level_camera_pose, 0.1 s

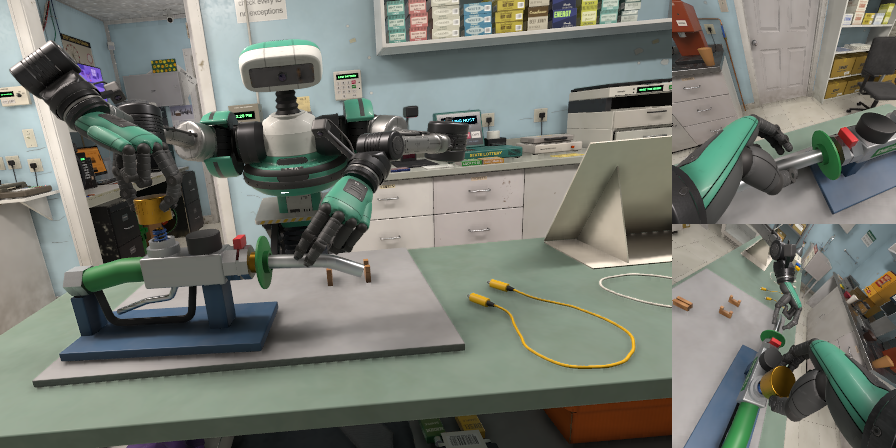R -285 90 561, 0 100 0, 99 0 -17, 39, tips 15 19 124, 24 74 125, 6 73 125, -10 43 56, -22 42 51. L -60 186 551, -60 80 -4, 3 7 100, 25, tips 15 -24 124, 24 -62 125, 6 -66 125, -10 -41 62, -22 -40 56. Base. Camera 329, -2 26 97, 100 9 0
R429523390500600500599500483039t500500500i500500500m500500500r500500500l500500500 L485546388440580496503507600025t500500500i500500500m500500500r500500500l500500500 B500500500

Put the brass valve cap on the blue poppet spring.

R429523390500600500599500483025t503528493i498486497m500487496 L485547388440580496503507600041t500506500i500489500m500492500r500501503l501501503
